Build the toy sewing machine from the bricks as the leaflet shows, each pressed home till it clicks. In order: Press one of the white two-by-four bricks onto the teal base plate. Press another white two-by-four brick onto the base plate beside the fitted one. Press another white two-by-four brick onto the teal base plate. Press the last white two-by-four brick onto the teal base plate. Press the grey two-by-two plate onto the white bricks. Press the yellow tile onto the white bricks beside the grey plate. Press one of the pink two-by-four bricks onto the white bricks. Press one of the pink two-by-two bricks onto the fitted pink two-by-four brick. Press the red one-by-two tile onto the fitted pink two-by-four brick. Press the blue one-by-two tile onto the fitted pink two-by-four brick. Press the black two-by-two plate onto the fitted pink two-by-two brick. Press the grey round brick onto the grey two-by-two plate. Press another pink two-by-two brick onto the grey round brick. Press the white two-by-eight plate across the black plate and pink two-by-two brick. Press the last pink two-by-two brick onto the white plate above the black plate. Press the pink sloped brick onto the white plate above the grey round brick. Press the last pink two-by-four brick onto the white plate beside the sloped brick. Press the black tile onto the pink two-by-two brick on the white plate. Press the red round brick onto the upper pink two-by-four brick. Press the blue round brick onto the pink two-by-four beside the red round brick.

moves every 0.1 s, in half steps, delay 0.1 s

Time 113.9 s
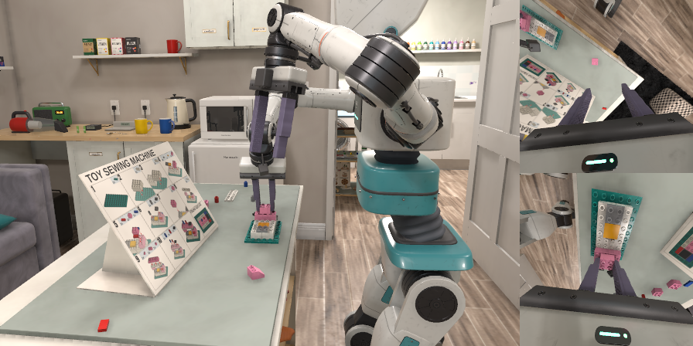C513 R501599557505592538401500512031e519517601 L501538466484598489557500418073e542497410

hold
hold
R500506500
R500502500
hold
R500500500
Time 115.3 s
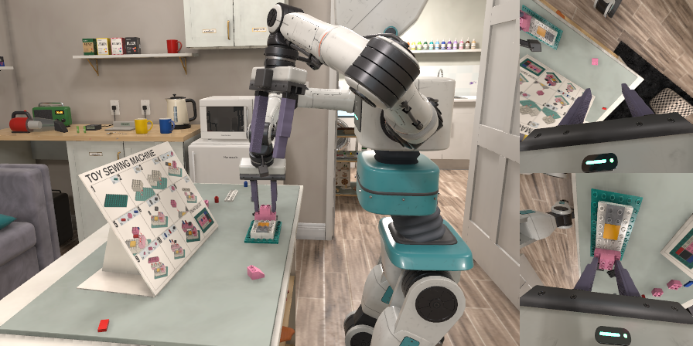C513 R501599557505592538401500512041e520517601 L500539466484598489557500418073e542498410

R505440513498496501500 L456540477506456492500
R512426534496490501500 L437554471508450493500
R517422557496484499500e525444572 L428562468509448495500
R525424572497482499500e537428578 L423564465509446497500
R526428578497482499500e548434585 L420566464511444496500
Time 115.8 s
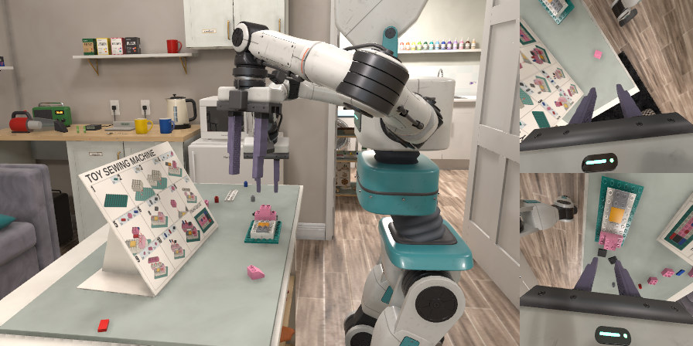C513 R504581566501593536400499503041e525503616 L486552459496600491587499450049e537502411

R528432581495480498500e556452591 L420566464512440498500
R528434583495480498500e561470593 L418566465513436500500
R529434585497478497500e569476591 L418564465513434502500
R528436583497476497500e582466584 L416564465516432503500
R528438583495476498500e590474579 L414566466516430505500
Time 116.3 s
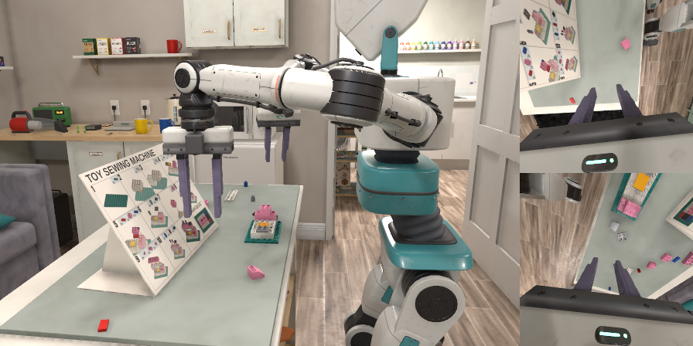C513 R512563589494595531401500483041e544492640 L464570449501600503600499506049e530508414

R531438585495476498500e592494577 L414566466515430507500
R530438587497476497500e595500569 L412564466513430508500
R528440583497476497500e595500556 L411564463512430511500
R526446576496476495500e584512548 L411564463511430513500
R523454566496478495500 L413562462509432514500
